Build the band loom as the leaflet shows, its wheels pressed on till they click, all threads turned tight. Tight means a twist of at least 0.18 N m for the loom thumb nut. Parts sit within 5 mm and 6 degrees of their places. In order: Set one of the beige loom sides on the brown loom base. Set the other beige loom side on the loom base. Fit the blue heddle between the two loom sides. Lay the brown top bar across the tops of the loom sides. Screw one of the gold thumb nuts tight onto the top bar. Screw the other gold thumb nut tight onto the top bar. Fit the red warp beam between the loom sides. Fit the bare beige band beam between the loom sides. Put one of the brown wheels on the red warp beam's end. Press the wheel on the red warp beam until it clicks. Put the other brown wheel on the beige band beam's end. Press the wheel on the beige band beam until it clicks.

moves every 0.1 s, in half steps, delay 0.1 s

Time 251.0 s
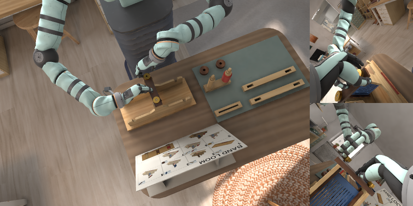C572 R474723334568570524565428525000t510543602i518543606m502547608e378690361 L471719354500600499594500535038t513485605i518433605m503434606e547693406

Rm502490496 L508498462m500500499
L518498457500500500500m500499500e485494490
L521500456t493498499e483494489
L542500479t491494499e513500506
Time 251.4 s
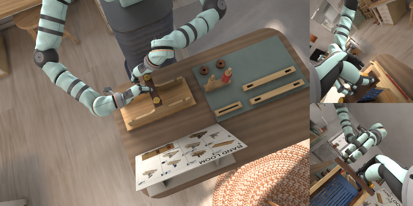C572 R474723334568570524565428525000t510544602i518543606m503547608e378690361 L469719346500600500594500535041t522490605i518436605m504437605e541691402

L557498511t491490499
L536498533t498497500
L501500543t500499500
L489500547t502501500i501504500
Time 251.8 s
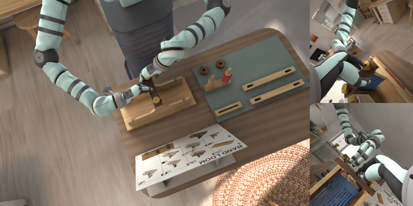C572 R474723334568569524565428524000t511544602i518543606m503547608e378690361 L477719347500600500594500535037t511484604i517433605m504437605e547692405

L487500542i501508500
R506522502500500504500 L467500514i500507500
L447500483i500502500m501507499
L469498466i500499500
